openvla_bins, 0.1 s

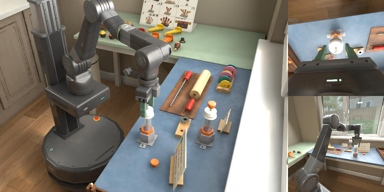R 13 50 1107, 0 81 59, 42 -53 74, 61. Camera 852, 0 -81 -58

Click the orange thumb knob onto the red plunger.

128 115 116 126 125 124 121
